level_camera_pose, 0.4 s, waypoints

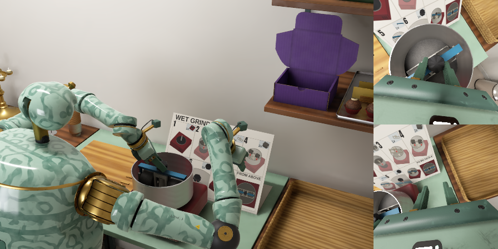R 145 844 1242, 33 82 46, 81 0 -59, 36. L -105 911 1349, 52 84 17, 31 -1 -95, 38. Base. Camera 1133, -1 49 87, 100 2 0
R536711560533582546581500441036 L474728587552584517531499405038 B500500500

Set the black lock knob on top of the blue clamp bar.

R536711561 L474728587552584517531499405052
